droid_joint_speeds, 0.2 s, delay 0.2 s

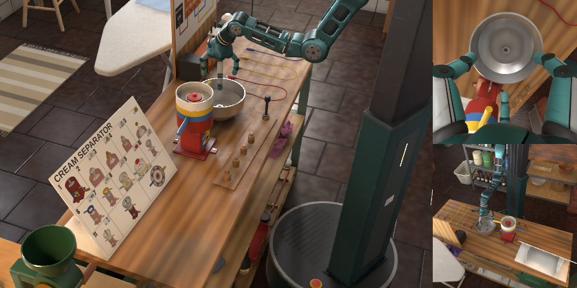R joints -32 16 88 -8 -65 -168, 479 230 165, 0 0 -100, -94 -35 0, 109, tips 0 -63 153, 54 31 153, -54 31 153. Torso joints 828. Base. Camera -805 1340 1290, 58 -49 -65, -64 -77 1

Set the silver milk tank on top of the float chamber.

[0.01, 0.01, -0.21, -0.02, 0.18, 0.05, 0.00, 0.000, -0.012, 0.003, 0.013, 0.007, 0.000, -0.012, 0.007, 0.000, 0.000, 0.000, 0.000, 0.00]
